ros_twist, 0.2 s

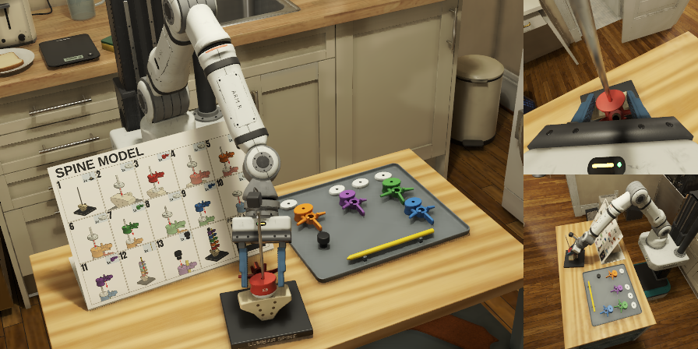R 735 -8 946, 62 -29 -73, -42 -91 0, 58. Base. Camera 1769 -372 1893, -79 29 -54, 38 92 -6

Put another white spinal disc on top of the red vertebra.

twist: {linear: {x: -0.077, y: 0.036, z: 0.087}, angular: {x: 0.00, y: 0.00, z: 0.00}}
gripper: {position: 0.058}
cmd_vel: {linear: {x: 0.000, y: 0.000}, angular: {z: 0.00}}
